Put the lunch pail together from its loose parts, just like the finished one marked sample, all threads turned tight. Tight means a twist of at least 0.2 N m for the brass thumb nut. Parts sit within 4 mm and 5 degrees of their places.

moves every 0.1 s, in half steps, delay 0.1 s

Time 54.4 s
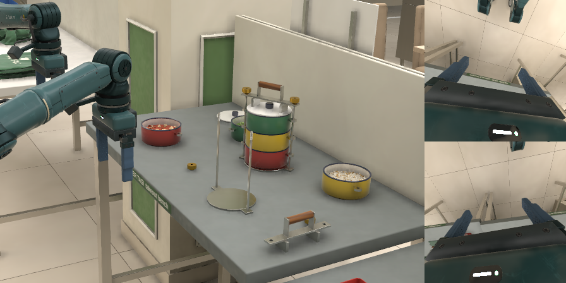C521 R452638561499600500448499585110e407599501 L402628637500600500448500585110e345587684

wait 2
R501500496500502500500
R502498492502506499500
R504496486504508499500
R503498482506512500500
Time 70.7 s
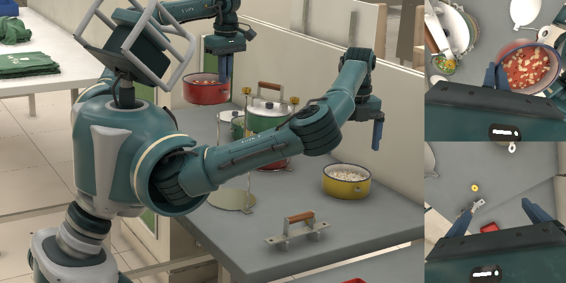C521 R586646615500600500598500519110e552610551 L512624690501600500419501442006e448592722

L547460401499508501500e563470428
L547468401499508501500e563476422
L547476401499508501500e562482421
L546496403499508501500e559494427
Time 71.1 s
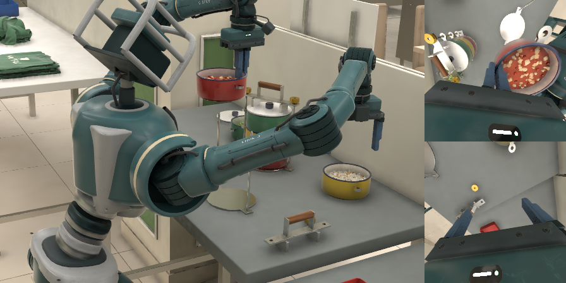C521 R586646615500600500598500519110e552610551 L522616670501600501416501446006e462585707

L542522413497508500500e551502441
L526560447499508499500
L508584483500506500500
L499582501
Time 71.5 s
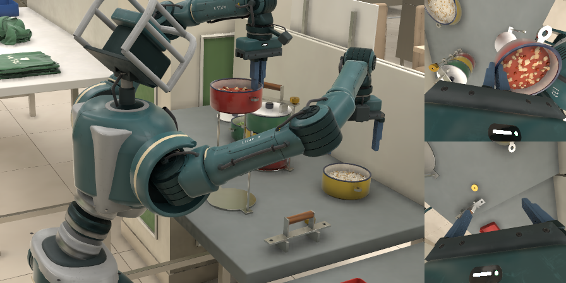C521 R586646615500600500598500519110e552610551 L531621652501600500413501451006e472585696

L497562503
L499532501
hold
L499498501
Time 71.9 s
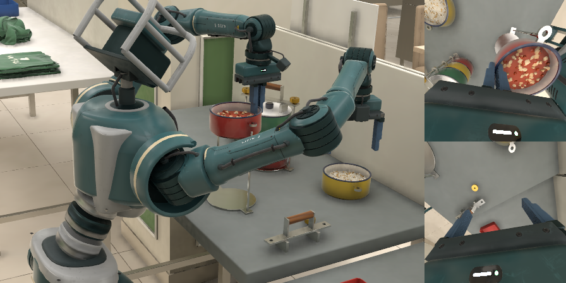C521 R586646615500600500598500519110e552610551 L531635652502600501412502452006e473589700

L499496499497500503500
hold
hold
hold
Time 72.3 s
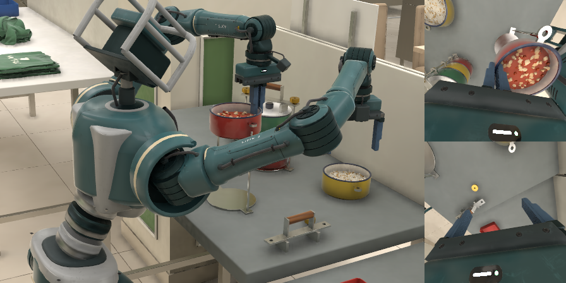C521 R586646615500600500598500519110e552610551 L531635652501600500412501452006e474589700

hold
hold
L497498500
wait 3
L500506503499502504500
L497514506500502506500
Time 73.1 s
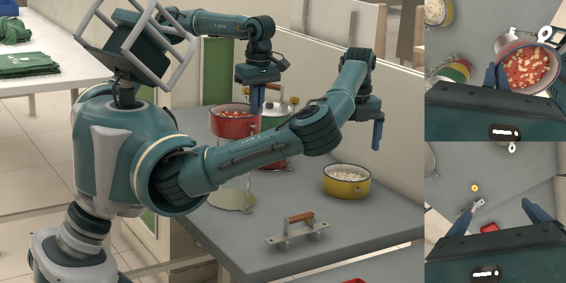C521 R586646615500600500598500519110e552610551 L530635652501600500412501452006e473589701

L497520506
L499522501e500502503
L500530500
L500540500
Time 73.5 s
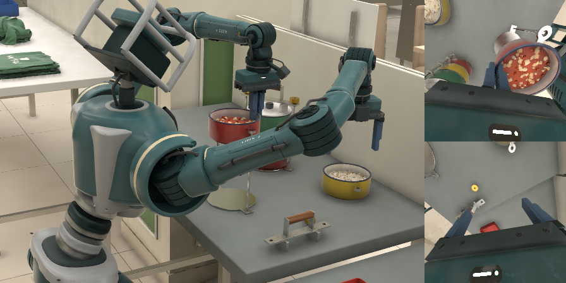C521 R586646615500600500598500519110e552610551 L530640653499600500412500453006e474590702

L500564500
L499582499
L499594499
L497596500e519526509
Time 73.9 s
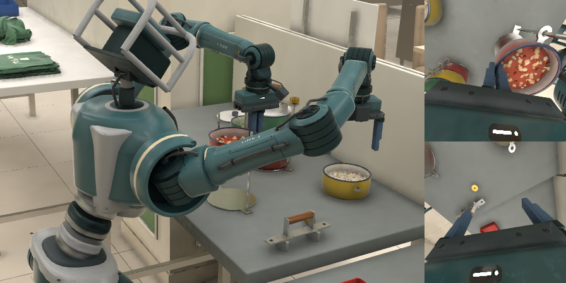C521 R586646615500600500598500519110e552610551 L530655653500600500412500453006e476594704

L497594500
L497588497
L497572497
L499552499
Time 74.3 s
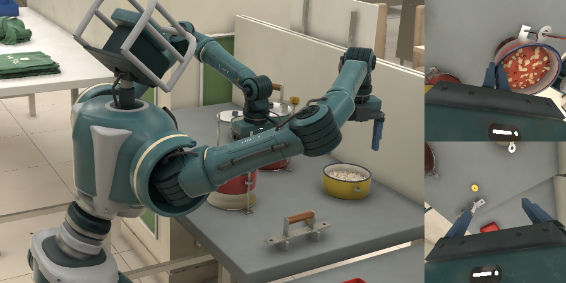C521 R586646615500600500598500519110e552610551 L530675653499600500412500453006e481600706

L499534501
L499522499
L499510499499502501500
hold
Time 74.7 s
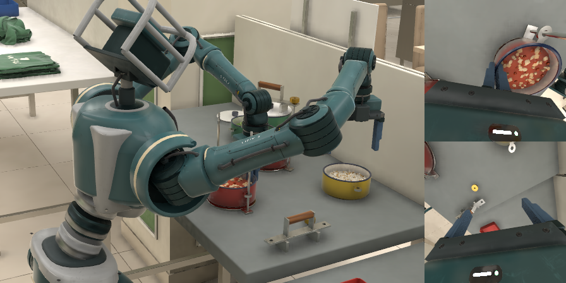C521 R586646615500600500598500519110e552610551 L530683653499600500412500453006e484603706

hold
L499500501500500500516
hold
hold
hold
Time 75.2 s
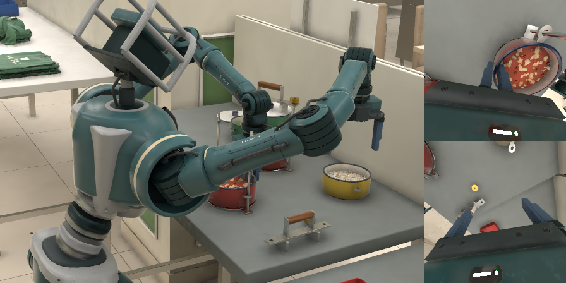C521 R585646615500600500598500519110e552610551 L530683653500600500412500453017e484603706

hold
hold
R498514523500500500460 L500474500
R495528548500500500460 L500444500
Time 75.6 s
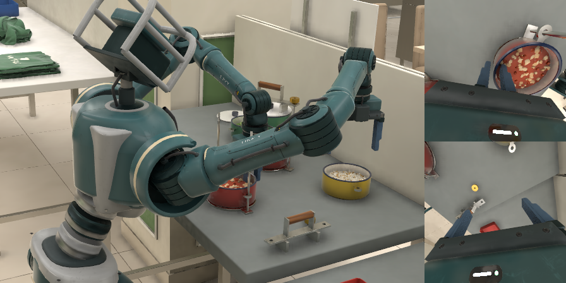C521 R586647615500600500598500519108e552610551 L530682653499600500412499453022e484604706

R493540571500500500460 L501418501500508500500
R493546579500500500460 L499408504500516500509e474468498
R493550585500500500460 L492404520500524500500
R492550584501500499460 L481410543500530500500
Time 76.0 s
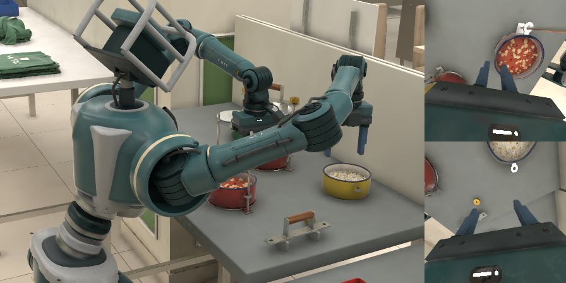C521 R584655630500600500598500519072e554612561 L530665654500600500408500460030e479599706

R491550585503500500462 L470432571500532500500
R492550584 L462456591500532500500
R493548585 L457472603501530501500e431514567
R493546582 L456476604501528501500e428516561
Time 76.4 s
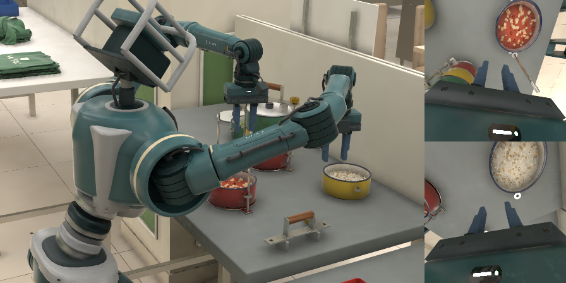C521 R582666648499600501598501519036e556616576 L523652670500600500402500483031e468597716

R492540569 L456478601501528501500e426522557
R494532555 L457478603500528500500e428528553
R498518531 L458480604501528501500e430530547
R499506510 L461482607501530501500e437532540
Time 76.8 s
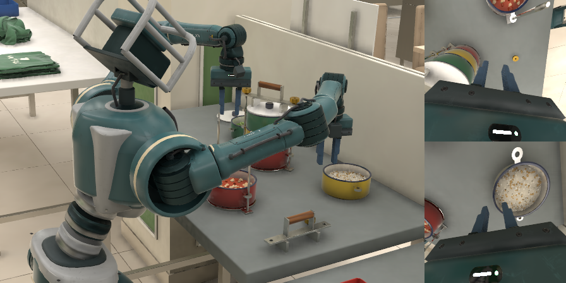C521 R581674662499600501598501519030e554621591 L514647691500600500400500503031e452602729

L470488610501532501500e443534534
L477494611501532501500
L488506613501534501500
L501516612500534500500
